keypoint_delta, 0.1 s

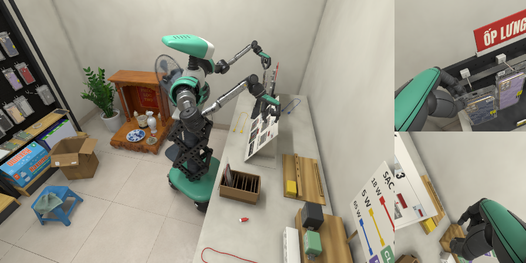R 338 611 815, 0 89 -46, 100 -1 -2, 19, tips 15 23 124, 15 71 126, 6 43 74, -10 40 66, -21 39 59. L 554 708 1696, 1 93 -37, -93 14 33, 0, tips 15 -42 124, 24 -54 125, 6 -54 125, -10 -43 56, -22 -42 51. Base. Camera 1828, -3 63 77, 100 5 0

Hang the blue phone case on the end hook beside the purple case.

R500500500496500500505500500t500500500i500500500m499500500r500500499l501500499 L506501498499501500499501500t502488496i498507497m499505498r500500500l500500500 B500500500
